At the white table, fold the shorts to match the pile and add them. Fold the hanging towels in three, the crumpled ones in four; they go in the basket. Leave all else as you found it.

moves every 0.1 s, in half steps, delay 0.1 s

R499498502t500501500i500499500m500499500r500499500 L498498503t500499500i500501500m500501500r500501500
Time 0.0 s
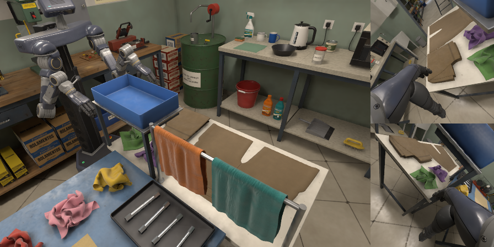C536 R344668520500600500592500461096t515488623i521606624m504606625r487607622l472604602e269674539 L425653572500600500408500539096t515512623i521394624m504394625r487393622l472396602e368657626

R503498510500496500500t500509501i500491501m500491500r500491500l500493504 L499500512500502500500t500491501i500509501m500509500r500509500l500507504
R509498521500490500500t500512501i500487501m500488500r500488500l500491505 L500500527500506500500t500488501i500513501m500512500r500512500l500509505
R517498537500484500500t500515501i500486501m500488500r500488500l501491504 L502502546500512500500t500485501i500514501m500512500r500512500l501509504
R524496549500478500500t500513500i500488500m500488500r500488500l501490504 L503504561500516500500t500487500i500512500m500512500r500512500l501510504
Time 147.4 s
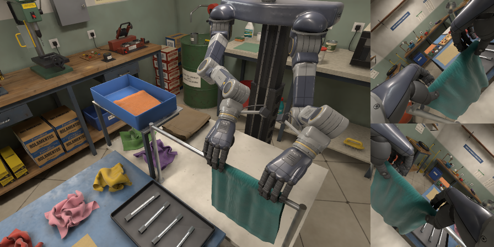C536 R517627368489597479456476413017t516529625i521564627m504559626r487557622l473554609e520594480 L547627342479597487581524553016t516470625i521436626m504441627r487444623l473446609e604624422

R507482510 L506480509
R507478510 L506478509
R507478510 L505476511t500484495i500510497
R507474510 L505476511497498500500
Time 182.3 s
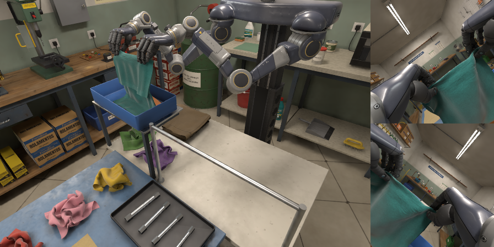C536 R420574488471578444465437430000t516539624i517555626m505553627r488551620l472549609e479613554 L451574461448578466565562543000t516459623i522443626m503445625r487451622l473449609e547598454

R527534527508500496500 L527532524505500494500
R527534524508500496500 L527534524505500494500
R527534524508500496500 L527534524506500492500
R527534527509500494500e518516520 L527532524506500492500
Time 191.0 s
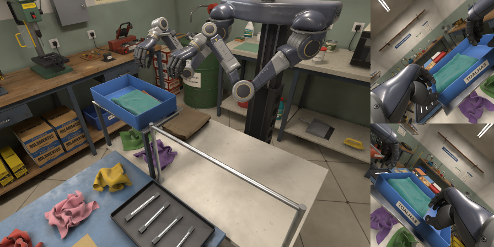C536 R443598513483593467457463418022t515528625i521565625m504565625r488565622l473568609e494627564 L480598479469593479577537552022t515471624i521435626m504435626r487434622l472433609e554613460

R513498509 L513498509499500502500
L506498502
hold
hold
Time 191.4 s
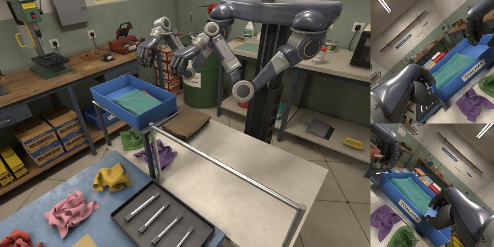C536 R445598514482593467457462418022t515528625i521565625m504565625r488565622l473568609e496628565 L482598481469593478576538552022t515471624i521435626m504435626r487434622l472433609e555614462

hold
hold
R506500499 L507500497
hold
R506498499
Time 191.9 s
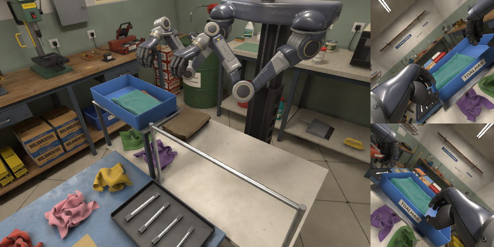C536 R445598514482593467457463418022t515528625i521565625m504565625r488565622l473568609e496628565 L482598481469593479576538552022t515471624i521435626m504435626r487434622l472433609e555614461

hold
hold
R503498500
B498495500
B495486500
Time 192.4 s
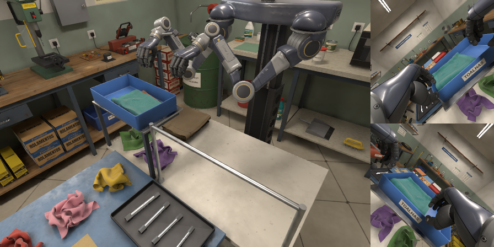C536 R445598514482593467457463418022t515528625i521565625m504565625r488565622l473568609e496628565 L482598481469593479576538552022t515471624i521435626m504435626r487434622l472433609e555614461

B491474500
R499500512498500499500 B488464499
B485457499
B483451499
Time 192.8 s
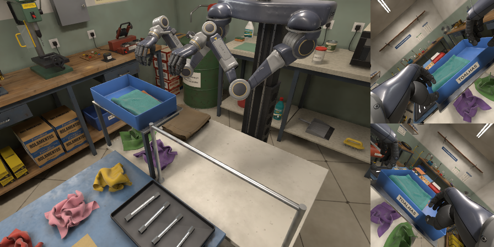C536 R441598523482593467457463418022t515528625i521565625m504565625r488565622l473568609e491628575 L478598489468593479576538552022t515471624i521435626m504435626r487434622l472433609e550614471

B482447500
B482447500
B482449500
B483453499
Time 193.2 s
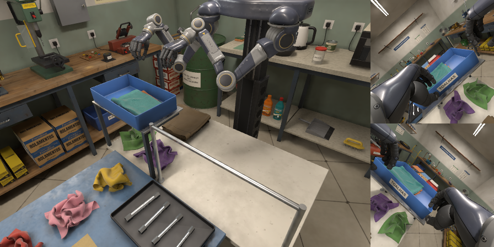C536 R430598546483593467456462418022t515528625i521565625m504565625r488565622l473568609e481628596 L467598513469593478577538552022t515471624i521435626m504435626r487434622l472433609e540614492

B485458499
B488466499
B492476500
B496487500
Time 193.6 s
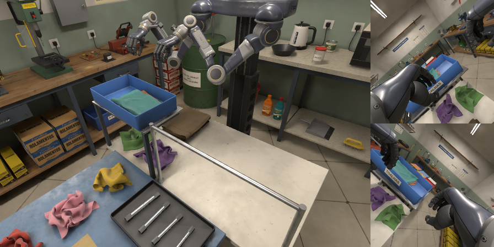C536 R421598565483593467456462418022t515528625i521565625m504565625r488565622l473568609e473628614 L458598531469593478577538552022t515471624i521435626m504435626r487434622l472433609e531614510

hold
hold
hold
hold
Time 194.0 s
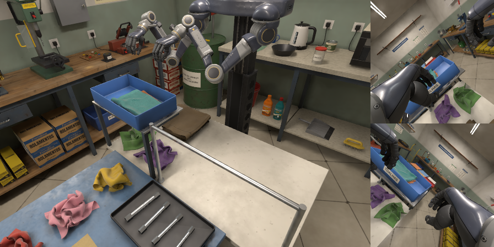C536 R420598566483593467456463418022t515528625i521565625m504565625r488565622l473568609e471628617 L457598533469593479577538552022t515471624i521435626m504435626r487434622l472433609e530614513

hold
hold
hold
hold
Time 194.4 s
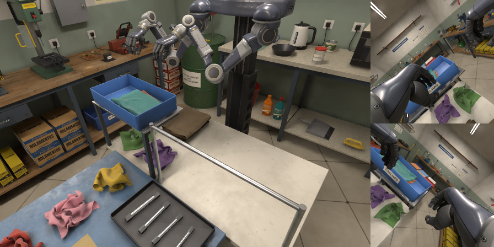C536 R420598567483593467456462418022t515528625i521565625m504565625r488565622l473568609e471628618 L457598534469593479577538552022t515471624i521435626m504435626r487434622l472433609e530614514

hold
hold
R503502502 L503502502
R502512504e500514500 L502512504e499512502
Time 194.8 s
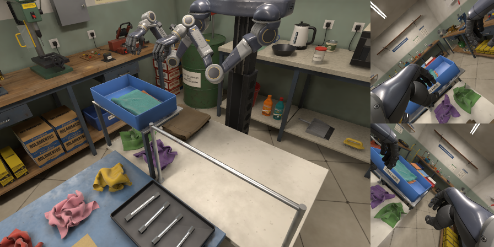C536 R420598567483593467456463418022t515528625i521565625m504565625r488565622l473568609e471628617 L457598533469593479577538552022t515471624i521435626m504435626r487434622l472433609e530614513

R502528501e497530500 L503528502e498530499
R503542500e500542500 L504542498e500542500
R504550498e507548497 L502550497e506548499
R504548498e507546497 L503548500e506546499
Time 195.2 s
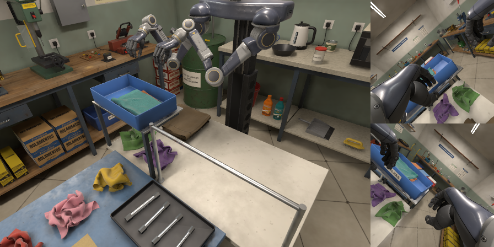C536 R420604567483593467456463418022t515528625i521565625m504565625r488565622l473568609e472634617 L457604534469593479577538552022t515471624i521435626m504435626r487434622l472433609e530620513

R504538501e500540500 L504540501e500540500
R504536501e497538500 L504536501e500538500
R504538501e500540500 L504538501e500540500
R503538500e498540499 L503538500e500540500
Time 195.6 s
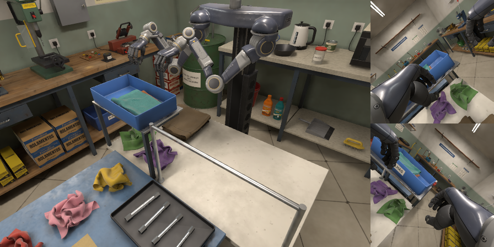C536 R420614567482593467456463418022t515528625i521565625m504565625r488565622l473568609e472643617 L457614533469593479577538552022t515471624i521435626m504435626r487434622l472433609e530629513

R503532500e494536501 L503534500e497536500
R503522500e489528502 L503522500e492528501
L504508501
L504500501
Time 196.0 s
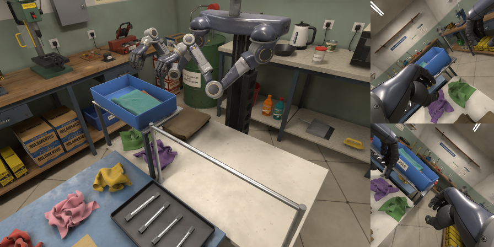C536 R420622567483593467456463418022t515528625i521565625m504565625r488565622l473568609e471651617 L457621533469593479577538552022t515471624i521435626m504435626r487434622l472433609e530637513

R504498501
hold
hold
R504514498500498500500t500495500i500505500m500505500r500505500l500505500 L503516500t500505500i500496500m500496500r500496500l500496500
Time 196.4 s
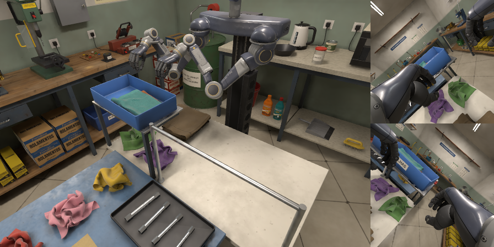C536 R420622567483593467456463418022t515528625i521565625m504565625r488565622l473568609e471651617 L457621533469593479577538552022t515471624i521435626m504435626r487434622l472433609e530638514

R505530494501496498500t500491500i500509500m500509500r500510500l500509500 L503532500501502498500t500510500i500491500m500491500r500491500l500491500
R504546491503494500500 L502546497502504497500
R505558486504492501500 L502558494502504497500t500505500
R505566484504490498500r500501500 L500568493502504497500
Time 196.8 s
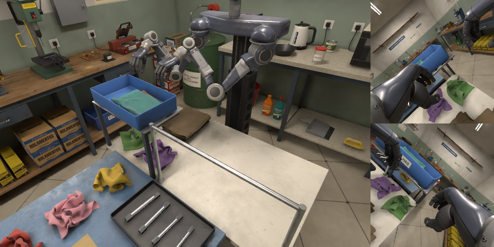C536 R420628566484593467458464417037t515521625i521573625m504573625r488574622l473575609e475654616 L457628533470593480578536551037t515479624i521427626m504427626r487427622l472425610e533641513

R503570482504490498500 L499570492502504497500
R500572480504490498500 L497572490502504497500
R499570477503492500500 L495572489502504497500
R499568477504492501500 L494570491502504497500
